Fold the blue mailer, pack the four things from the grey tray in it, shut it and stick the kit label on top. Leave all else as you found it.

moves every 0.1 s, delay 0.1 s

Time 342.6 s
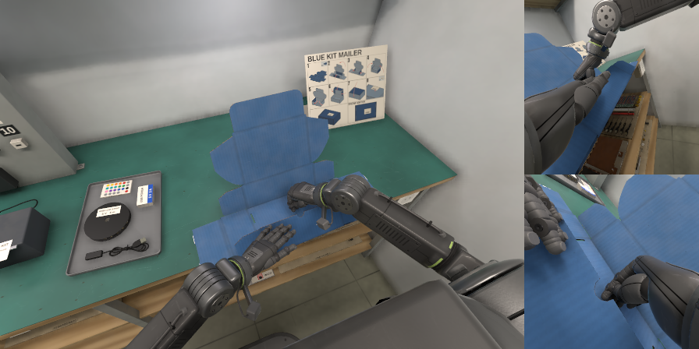C550 R521648341487599507425485564000t511556596i517535602m504533600r491539600l477543592e596606271 L508645300547588508452533419024t547413562i522380582m503372586r485378582l465394568e424626226 E480550

Rt502493504i501500501m498506503r499503502 Ll498502502
Rt502487506i502505502m498507503 Ll499502502
Rt501483507i503507504m498509504r500502501 Ll499503503
Rt500482506i502509503m497510504 Ll499503504
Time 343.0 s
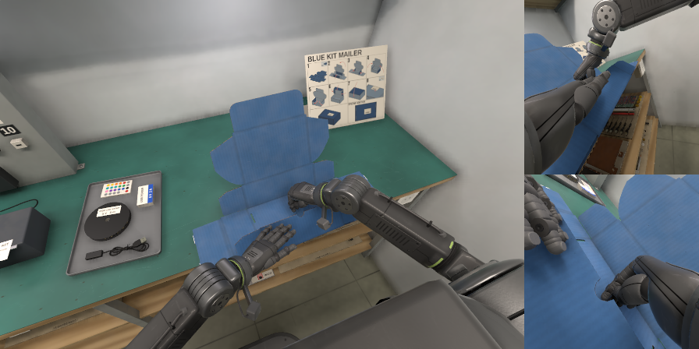C550 R521648341487599507425485564000t510554597i517535603m504533600r490541601l477543592e597606271 L508645300547588508452533419024t547413562i522380582m503372586r485378582l465395569e423626226 E480550

Rt500484505i502508503
Rt500487505i502507502m497508503
Rt499487506i503507502m497509504 L500501500l499504505
Rt499487507 L507498492500500501500l499505505
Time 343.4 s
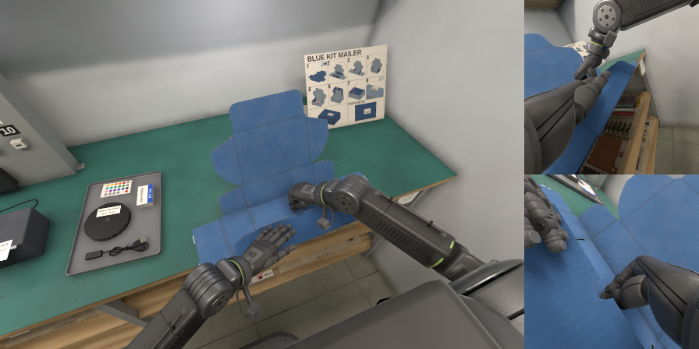C550 R521648341487599507425485564000t511551596i518535603m504534599r490542602l477543592e596606271 L508645300547588508452533418024t547413562i522380582m503372586r485378582l466396570e423626226 E480550

Rt498486508i503508502 L515496481501500503500
Ri504509503 L522497473501499502500l499503503
Ri504509503r500501500 L525500471500497500500l500502501
Rt497486507i504509503 L525503476498493493500l500501500
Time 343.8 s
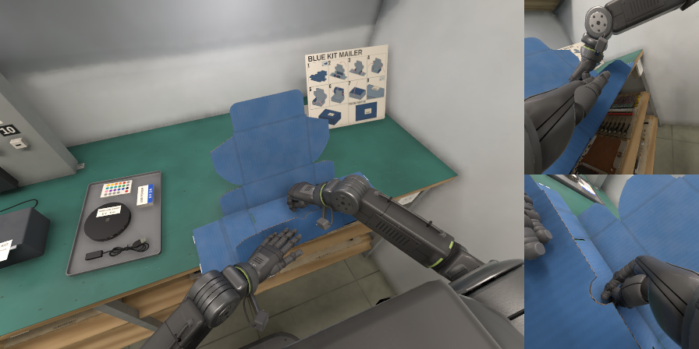C550 R521648341487599507425485564000t511552597i518535601m503537600r490542601l477543592e597606271 L511644295545589509452533419024t547413562i522380582m503372586r485378582l466400574e427627222 E480550

Rr500501501 L524504483495490487500
Ri504508503r500502501 L521505488494489483500l500499500
L518505489493488481500l500498499
L498499486495490484500l501498498
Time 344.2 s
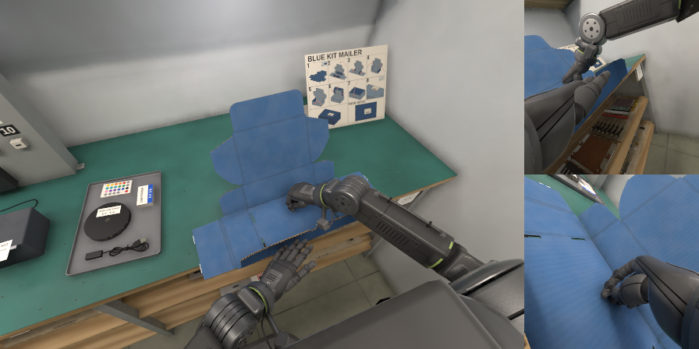C550 R521648341487599508425485564000t512549600i519537601m503538601r490544601l477543592e596606271 L519645289554584510463534414024t547413562i522380582m503372586r485378582l466400574e436629211 E480550

L475492481496493489500l500497497
Rt499503498i501500501m499501502r500500501 L454487477l500498498
Rt502517487i499491496m500497499r500498499 L443484475
Rt504525478i498487494m501494498r501496499 L438482475r500502502
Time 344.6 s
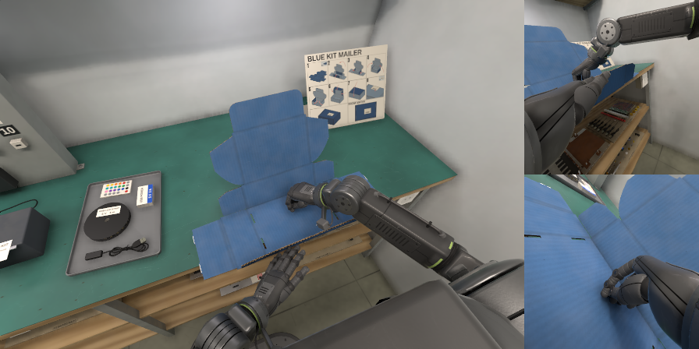C550 R521648341487599508425485564000t512549600i520537601m503538601r490544601l477543592e596606271 L515643284564576512476534409024t547413562i522380582m503372586r485378582l466397572e433627201 E480550

Rt505522481i499485493 L436481476500500499500
Rt506519484 L436481481499498498500r499499498
Ri500487493m500496499 L437484489498496496500r499497496
Rt504517487r500499500 L446490507496493492500
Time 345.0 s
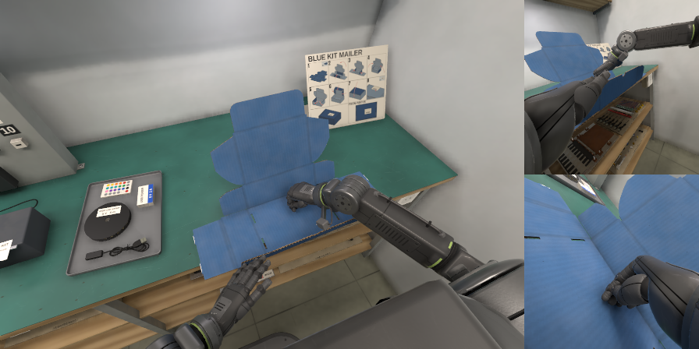C550 R521648341487599507425485564000t512556595i516534600m504533598r491540600l477543592e597606271 L495637276565575512478534409024t547413562i522380582m503372586r485380584l466397572e412617193 E480550

L457497526494489488500r500499499
Rt504512492i500489494m499501502 L468503541493486485500
Rt502506498i501493496m499503502r499501500 L475506547492484484500
Rt502500503i502498498m498505503r499502501 L481506543493486486500
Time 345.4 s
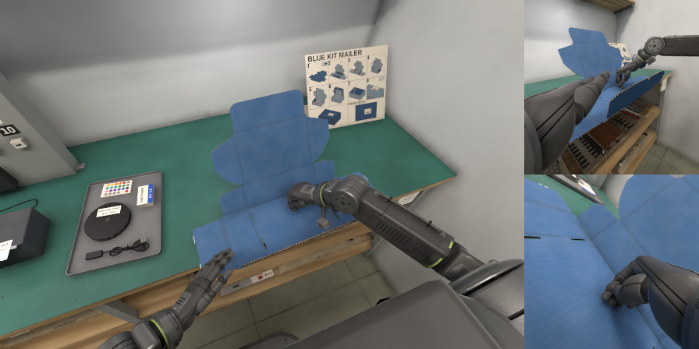C550 R521648341487599507425485564000t511556595i517534601m504533599r491539600l477543592e597606271 L480635282572568515491530405024t547413562i522380582m503372586r485378581l466397572e401610194 E480550

Rt501492506i503502500m498507503r499503501 L486505535494488488500
Rt500484507i503506502m498508504r500503502 L491503522
Rt499483507i502508504r500503502
Ri502507503m498507504r500503502 L498501504
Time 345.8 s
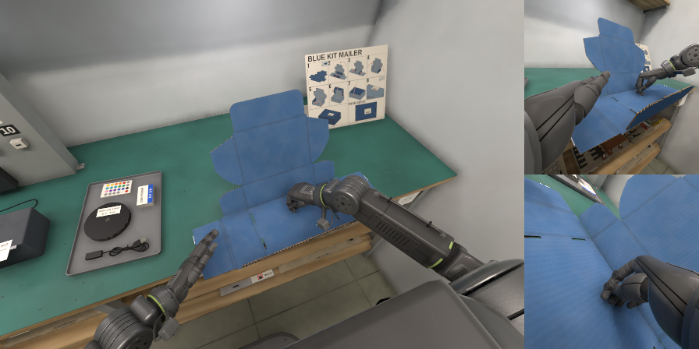C550 R521648341487599507425485564000t511552599i518534600m504536600r490541600l477543592e597606271 L475637294579558521508523403024t547413562i522380582m503372586r485378581l466397572e403614199 E480550

Rt499490503i502505502
Rt500494502i502503502m499505503r500502501
Rt501504498i500498500m499502502r500501501
Rt506525478i498486493m500496498r500498499
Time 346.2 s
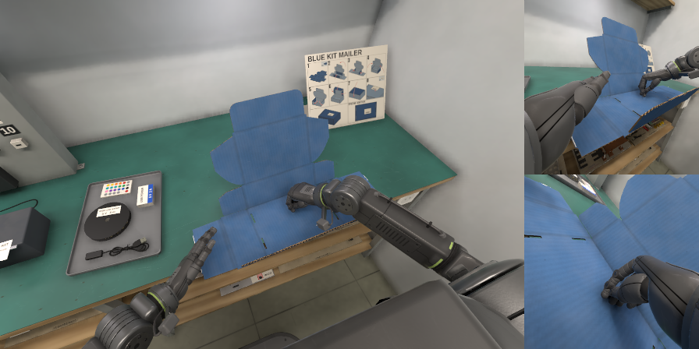C550 R521648341487599507425485564000t511550600i519536600m503536600r490541601l477543592e597606271 L474637295579558521510523403024t547413562i522380582m503372586r485378581l466397572e404615199 E480550

Ri498487494r500498499
Rt505520482i498487494m500495498 L501501501
Rt503516486i499486493m499498500 L501501502
Ri499486492
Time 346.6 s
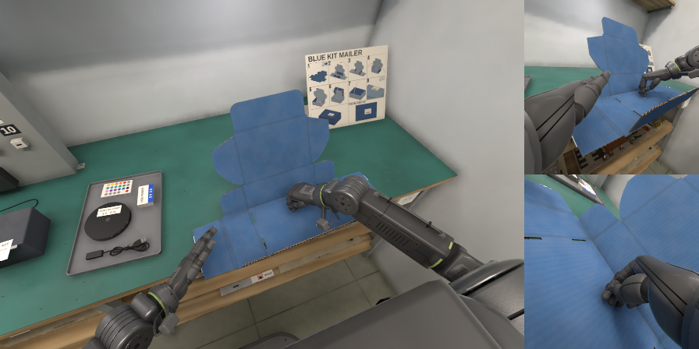C550 R521648341487599507425485564000t513557595i517535601m504533599r490539600l477543592e597606271 L474637295579558522510523403024t547413562i522380582m503372586r485378581l466397572e404615199 E480550

Rt503515489i499487492
Rt501510495i500490494m499502501r500501501
Rt500503501i501494496m498505502r500502501
Rt500495504i502499498m497507502r500502501
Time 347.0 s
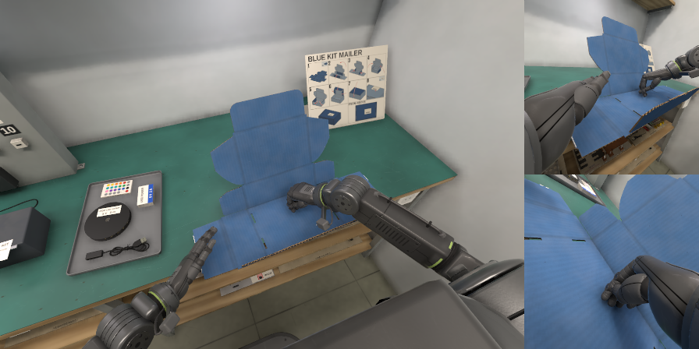C550 R521648341487599507425485564000t512556596i517534601m504533599r490539600l477543592e597606271 L474637296579558521510523403024t547413562i522380582m503372586r485378581l466397572e404615200 E480550

Rt502487507i504504502m497508504r500503502
Rt501482508i504507503m496509504r499504502 Lt502501501
Lt518515506i499502502m500502501r501501501
Rm497506503 Lt525542520i497506505m500507504r502502502l501499500
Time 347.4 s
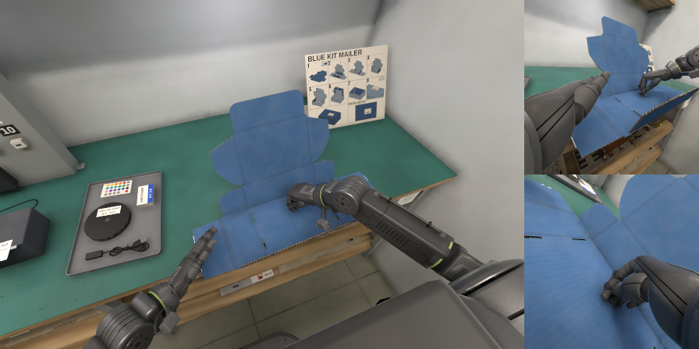C550 R521648341487599507425485564000t511551600i518535600m503537600r490540600l477543592e597606271 L474637296579558522510523403025t547413562i522380582m503372586r485378581l466397572e404615200 E480550

Rt499488504 Lt510570531i496508507m500512505r503504503l504499499
Rm498505503 Lt474587528i496508505m500511502r503508505l506498498
Rt499488503i503506502 Lt443580509i498505503m500510500r503506503l506498498
Rt498488504 Lt451551495
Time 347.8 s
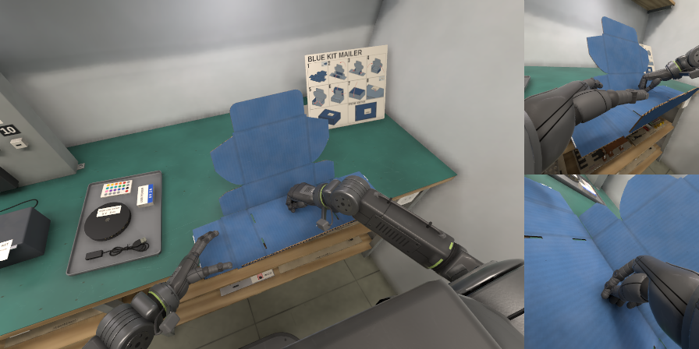C550 R521648341487599507425485564000t511551600i518536600m503538600r490541600l477543592e597606271 L474637296579558522510523403081t563479595i518388588m503384591r488383586l470396571e404615200 E480550

Rt498489504i503505502 Lt472525490m500503500r501503501
Rm498505503r500503502
Rt499497502i501500501m499503502
Rt502512493i498492498m499499501r500501501 Lt498501498
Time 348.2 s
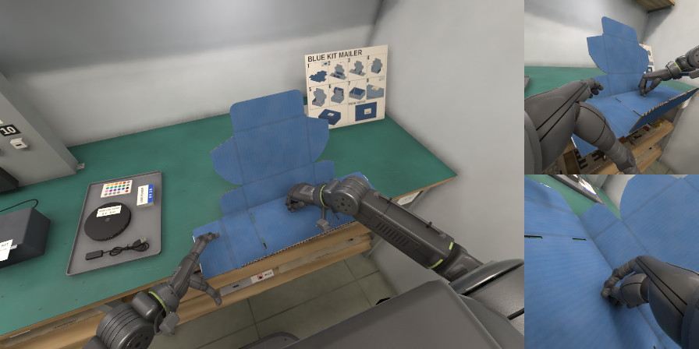C550 R521648341487599507425485564000t511550600i519537600m503538600r490541600l477543592e597606271 L474637296579558522510523403081t514530591i518390589m503389591r490388588l474395569e404615200 E480550

Rt505524480i498487494m500495498r500499500 Le504502497
Rt505520483i499487494m501496499 Lt499500499e515507492
Rt507522481i501486493m500496499r500498500 Le528512486
Ri500487493r500499500 Le540516482
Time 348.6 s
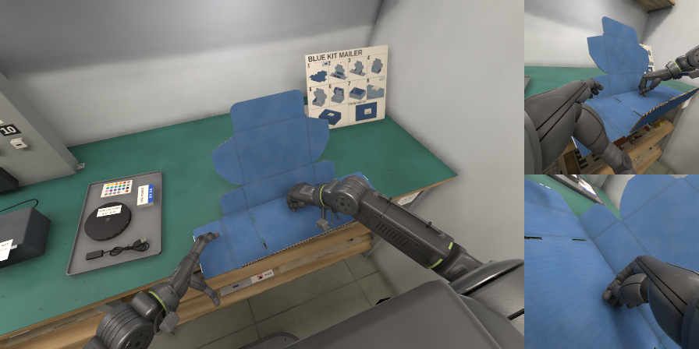C550 R521648341487599507425485564000t511553598i516534600m504535599r490539600l477543592e597607271 L474637296579557521510523403081t512531589i518390589m503389591r490389588l474394569e406615199 E480550

Ri500487493r500499500 Le550517481
Rr500499500 Le558517482
Rt505519484 Le552513486
Rt504516488i500488493m500500501
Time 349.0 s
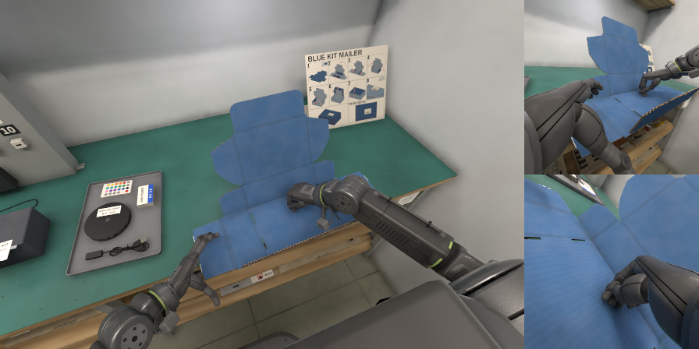C550 R521648341487599507425485564000t512555596i517534601m504533598r490538600l477543592e597606271 L474637296579557521510523403081t513531589i518390589m503389591r490389588l474394569e420621193 E480550

Rt502510495i500491495m499502502
Rt501504500i501495496m498505502r500501501
Rt500497504i502500499m497507503r500502501
Rt501489506i504504501m497509504r500503502
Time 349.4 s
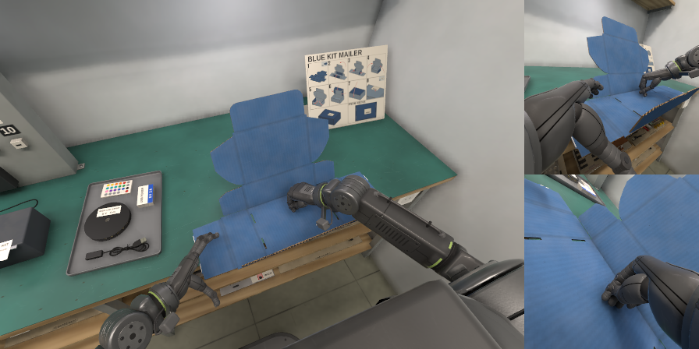C550 R521648341487599507425485564000t509554598i516534600m504533599r490538600l477543592e597606271 L474637296579557522510523403081t513531589i518390589m503389591r490389588l474394569e428623191 E480550

Rt501484506i504506501m497509504r499504502
Rr499504502
Rt499488504i502505501
Rt501507497i500495498m499501501r500502501 Lt500499502i500501501r500503502l501502503
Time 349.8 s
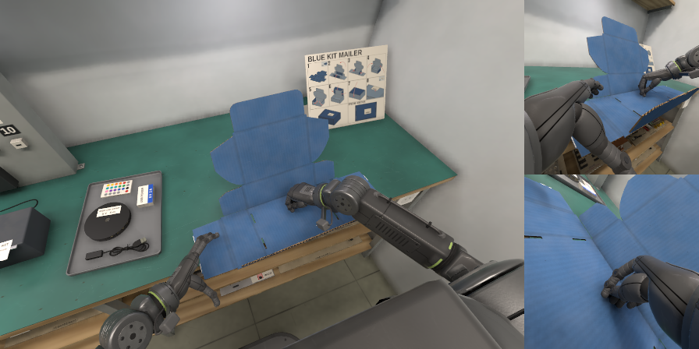C550 R521648341487599507425485564000t511550600i519538600m503538600r490539600l477543592e597607271 L474637296579558522510523403081t513531589i518390589m503389591r490389588l474394569e428623191 E480550

Rt504520486i498487495m500497499r500500501 L501502501t500493505i500504503m500503501
Rt506525479i497486494m500494498r500499500 L502503501t500496504i500505504m500505504r500505504l501503504
Rt505518484i498488495m501495499 L503504501t500493505m500502502
Ri499486493m500495499 L503503501t500502499i500500501r500502501l501502502
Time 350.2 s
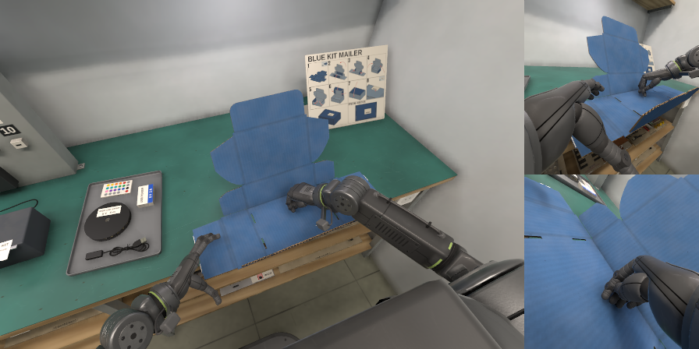C550 R521648341487599507425485564000t511560594i517535600m504536600r490538600l477543592e597607271 L474638296579558522510523403081t512527592i518393592m503392592r490392590l475397572e428623191 E480550

Rt504512490 L503503502t500500501i500503503m500504504r500503502l501503503
Rt504512490r500499500 L502503502t500500501i500504503m500504504r500505504l501504504
L502504502t500498502i500505504m500505504
Rt503510491i499488494m499498499 L502504502t500497502i500505504m500505504r500505503l500504503
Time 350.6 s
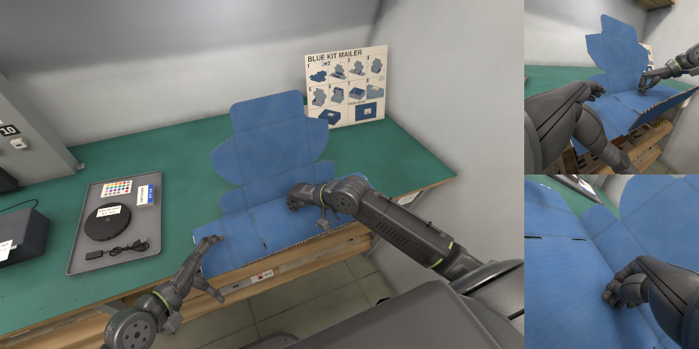C550 R521648341487599507425485564000t513560594i517534601m504534600r490538600l477543592e597606271 L475639296579558521510523403081t512526594i518397595m503395596r490396594l476400576e429623192 E480550

Rt502504496i500492497m498500500r500501501 L502504502t500497502i500505503m500505503r500504502l500503503
Rt500497501i500497500m497503501r500502501 L503504502t500493504i500506504m500506504r500505503l500504504
Rt500490505i501502502m497506503r500503501 L503504502t500497502m500505503
Rt501482508i502507504m497507504r500503501 L503503502t500495503i500505503m500505503r500504503l500504503
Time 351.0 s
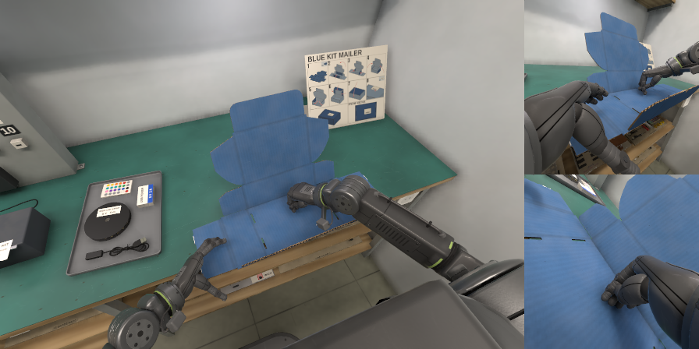C550 R521648341487599507425485564000t510558593i517533601m504534600r490538600l477543592e597606271 L476640297579558522510523403081t512521597i517403600m504401600r490402597l476404580e429623192 E480550

Rt500481508i502510505m497508504 L503503501m500504502r500503502l500504502
Rt500482508r499502501 L503504501t500494504i500505503m500505503r499505503l500505503
Rt499482507i503510504m496509504 L503504502t500498501
Rt499482507i503510504 L502504503t500495502i500505502m500505501r500505502l500503503
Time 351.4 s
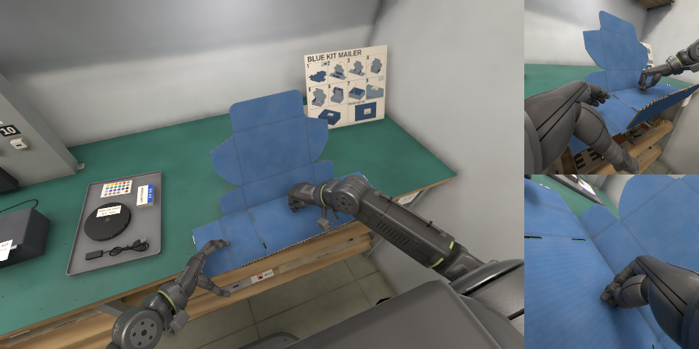C550 R521648341487599507425485564000t511555593i517534602m504533599r490541601l477543592e596606271 L477641297579558522510523403081t512516601i517408603m504407604r490407601l476410584e429624193 E480550

L502504503t500493502i500502501m500502500
Rt498483509 L503504503t500482505i500507502m500504501r500505500l501504502
Ri504510504 L505504503t500499500i501500500m500503500r500502500l501500500
Rt497484510 L507503504t500501500i500504500m500505500r500504500l500501500
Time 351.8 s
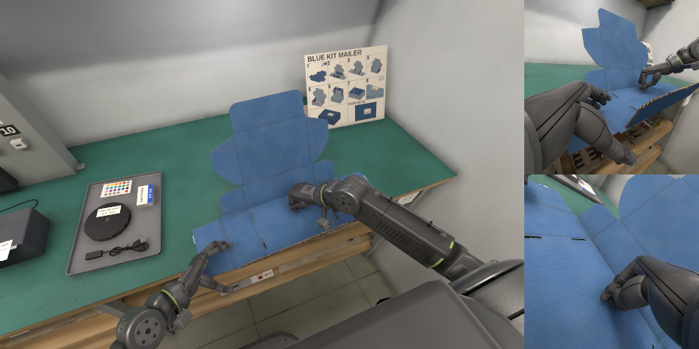C550 R521648341487599507425485564000t512553592i517533602m504532598r489541602l477543592e597606271 L478642298579558522510523403081t512507604i517413605m504412605r490412602l476414587e430624193 E480550

Ri505510503 L509503506t500501500i500503500m500504500r500503500
Rt496484510 L515503509t500501500m500503500r500504500
Ri505510503 L524502514m500502500r500502500l500503502
L527497520500500499500t500497500e518509522
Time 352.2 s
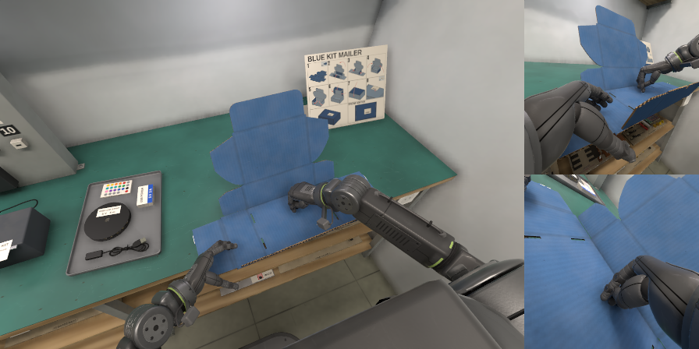C550 R521648341487599507425485564000t511552595i518533601m503537601r489541601l477543592e597606271 L481643299579558521510523403077t512506604i518417605m504417605r490417602l476415587e433625195 E480550

Rt496486507i505510504 L523492528500501498500t500493501i500503500m500501500e508509532
Ri505509504 L513487534499503497500t500497500i500501500l500496498e492508542
L504484539499504496500l500501500e485505548
L503483541499505496500l500501501e482502551
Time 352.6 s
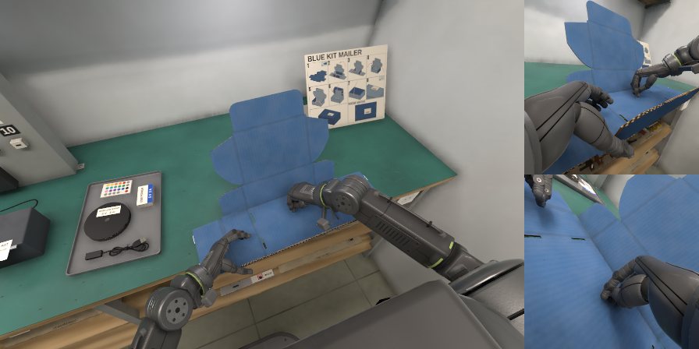C550 R521648341487599508425485564000t511550598i518535601m503537601r489541601l477543592e596606271 L489641307580556520509522403071t512502605i518420605m504418605r490418602l476416588e436628204 E480550

Ri505509503 L510484540499505495500t501500500i500499500e484500552
Rt495488505 L521487535499505494500e489498550
Ri505509503 L531491528499506494500t502498501e492496545
Rt495489505 L534495519499505494500t503497501e494495538
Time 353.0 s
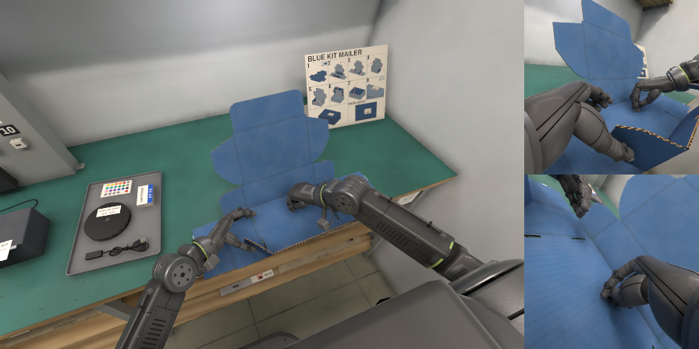C550 R521648341487599508425485564000t512549599i520536601m503537601r489541601l477543592e597606271 L492636319584552515504521402075t511505604i518418605m504418605r490418602l476417589e431628221 E480550

Rr500501501 L532499509499504495500e498496527
L524501503499503496500t503496501
Rt497497500i502502502m498503502 L515502500
Rt500512491i500495499m499499500r501499500 Lt502497501
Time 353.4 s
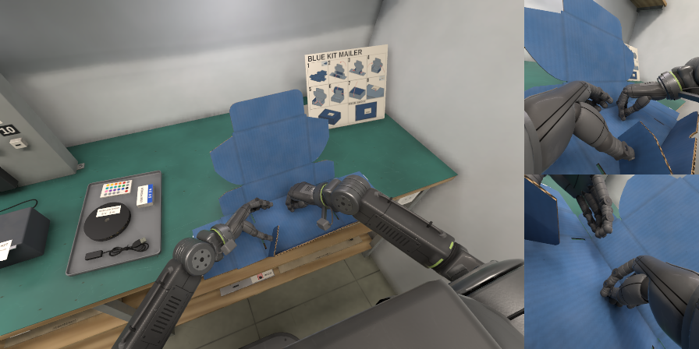C550 R521648341487599508425485564000t512548601i520538601m503537601r489541601l477543592e597606271 L503635324588547509500520402073t512504604i518418605m504418605r490418602l476417589e430627231 E480550

Rt503525479i498487495m500495498r501497499
Rt504524480i498487494r501497499
Rt503515488i498488494m500494498 Lt501499500
Ri500485492
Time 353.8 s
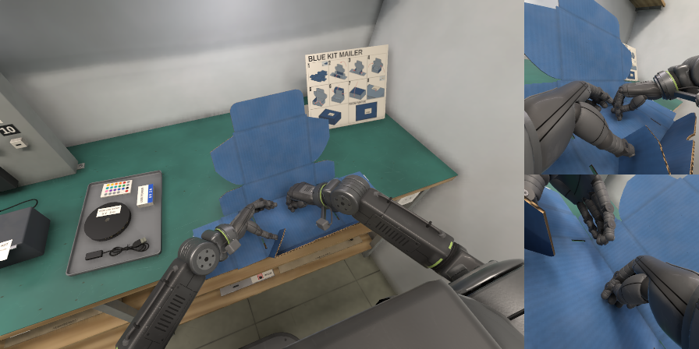C550 R521648341487599507425485564000t513559593i517536601m504534599r490538600l477543592e597606271 L505635324588546509500519402071t514502605i518418605m504418605r490418602l476417589e431627232 E480550

Rt503513490r500499500 Lt500501499
Ri500485492
Rt502512492i500486492m499499499 L502500500
Rt501506498i501490494m498501500r500501500 Lt500501500
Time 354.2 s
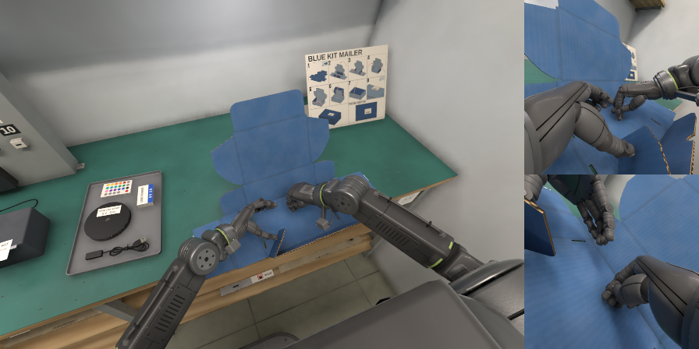C550 R520648341486599507425485564000t513558594i517535602m504533600r491537600l477543592e597606271 L505635324588546509500519402071t514502605i518418605m504418605r490418602l476417589e431627232 E480550

Rt499500503i501493496m497504502r499502501
Rt499493506i503498498m497506502r499503501 Lt499501500
Rt501484509i505504502m497507503r499504502
Rt500482509i504505502m496508503
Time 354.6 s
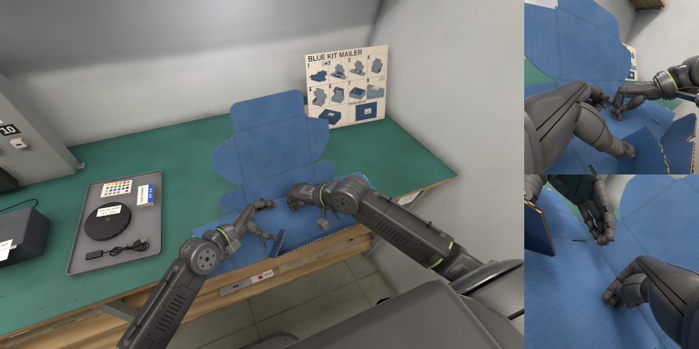C550 R521648341487599507425485564000t509558595i516536601m504535600r490538600l477543592e597606271 L505635324588546509500519402072t513503605i518418605m504418605r490418602l476417589e432627232 E480550

Rt498482508i502507504
Rm497506503
Ri503506503
hold
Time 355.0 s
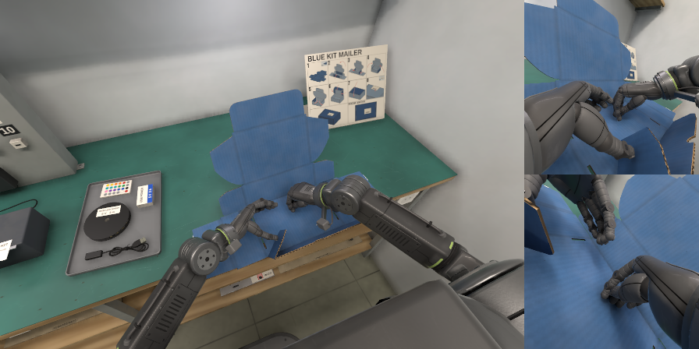C550 R521648341487599507425485564000t511550601i518536601m503538601r490539601l477543592e597606271 L505635324588546509500519402072t513503604i518418605m504418605r490418602l476417589e431627232 E480550

Rt498490504i503505502m498505503
hold
Rt498493503i502504502m498504503 L495500500500500501500
Rt500500499i501501501m499502502r500501501 L482498498500498502500
Rt501508495i500497500m500499501 L465497496500497503500
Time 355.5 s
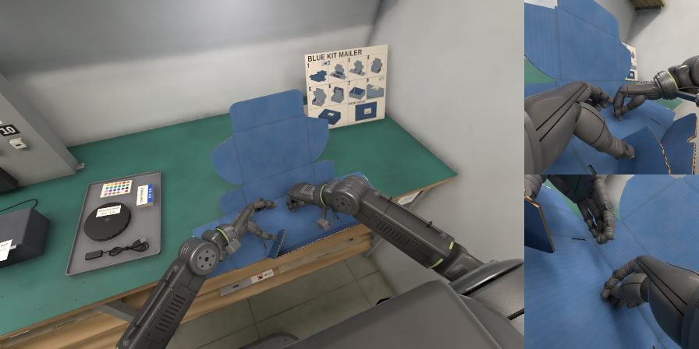C550 R521648341487599507425485564000t511550601i519536600m503538601r490539601l477543592e596606271 L504635324588546509500519402072t513503604i518418605m504418605r490418602l476417589e431627232 E480550

Rt502511493i499495500 L449498493497497503500
Rt506524479i498488495m500494498r500498499 L439499489494497503500
Rt506520483i498490495m501495498r500498499 L434500487491497503500
Rt504516486 L433502489490498502500
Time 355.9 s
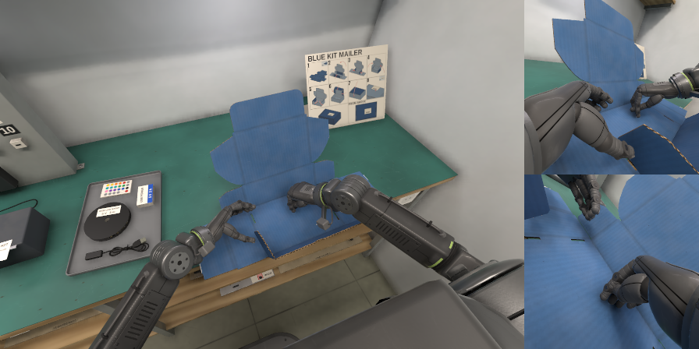C550 R521648341487599507425485564000t513556596i518534601m504535601r490538600l477543592e597606271 L488635322586550510503515401073t513503604i518418605m504418605r490418602l476417589e422625227 E480550

Rt504516486i498485491m499497499 L435506497490498502500
Ri499485491 L439509511492499501500
Rt505515487i499486492m499498499 L449514528495499501500
Rt502510493i500490495m498501500r500501500 L466515539
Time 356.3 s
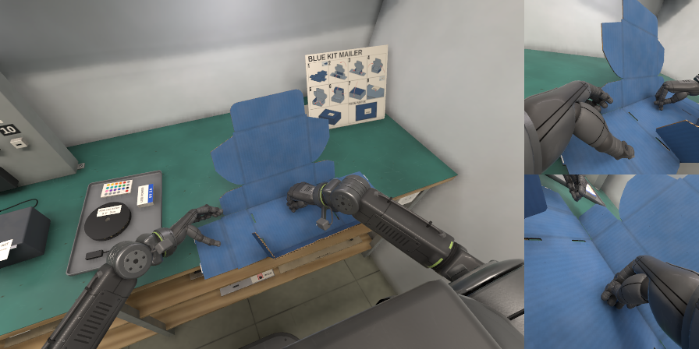C550 R521648341487599507425485564000t513557595i517534601m504533600r490537600l477543592e597606271 L467637322585553507505505400073t513503604i518418605m504418605r490418602l476417589e408619224 E480550

Rt500504499i501494497m498504501r500502501 L493513539
Rt500496503i501499499m497506502r500503501 L518508531
Rt502488506i503505502m497508503r500503502 L535504518
Rt501483507i504508504m496509504r500503501 L540501504500499499500
